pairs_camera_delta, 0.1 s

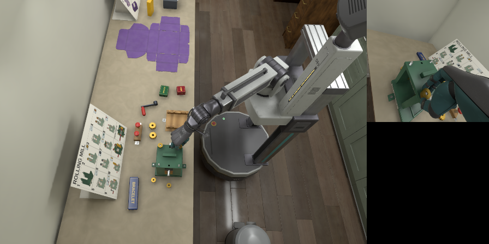R -18 124 1286, -4 47 88, -85 45 -28, 18, tips 15 32 121, 25 64 123, 6 66 122, -8 30 73, -16 30 63. Base. Camera 1370, 6 -47 -88

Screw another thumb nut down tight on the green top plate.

position x=-1 y=+1 z=+0 rotation rx=-1.6 ry=+12.8 rz=+25.4 grip=-15 thumb thumb_x=+2 thumb_y=+10 thumb_z=-3 index index_x=-2 index_y=-8 index_z=-2 middle middle_x=+0 middle_y=-6 middle_z=-2 ring ring_x=+0 ring_y=-1 ring_z=-4 little little_x=+1 little_y=+0 little_z=-4 | base forward=+0 left=+0 turn_left=+0.0
